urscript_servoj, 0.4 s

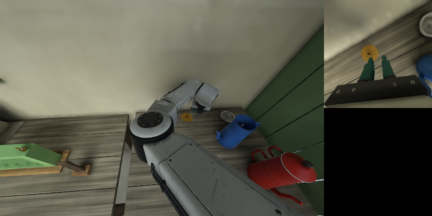R joints -37 72 99 82 -65 -60 154, 895 -106 124, 31 -15 -94, -42 -91 0, 24. Torso joints 556. Base. Head -10 50. Camera 518 182 653, 63 -11 -77, -17 -98 0
servoj([-0.6446, 1.2649, 1.7358, 1.4298, -1.1300, -1.0525, 2.6833])
rq_move(189)
set_torso([0.556])
set_base([0.000, 0.000, 0.0000])
set_head([-0.1741, 0.8727])

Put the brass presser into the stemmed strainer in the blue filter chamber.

servoj([-0.6213, 1.1886, 1.7354, 1.2186, -1.1385, -0.9667, 2.8159])
set_base([0.000, 0.000, 0.0003])
